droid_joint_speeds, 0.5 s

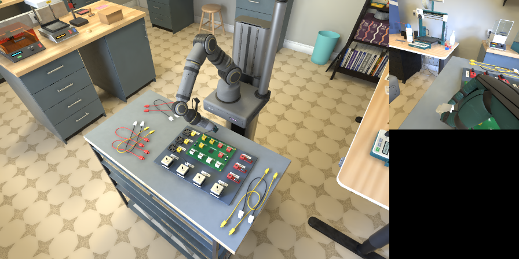R joints 25 30 28 106 30 75 -83, 355 111 914, -57 8 -82, 13 99 0, 6, tips 13 25 105, 13 50 106, 5 37 56. Torso joints 510. Base. Camera 1009 553 1758, -51 -45 -73, -62 78 -5

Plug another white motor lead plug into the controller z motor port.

[0.00, 0.00, 0.00, -0.02, 0.00, 0.01, 0.01, 1.00, 0.000, 0.000, 0.000, 0.002, 0.000, -0.002, 0.000, 0.002, -0.005, 0.000, 0.000, 0.000, 0.000]
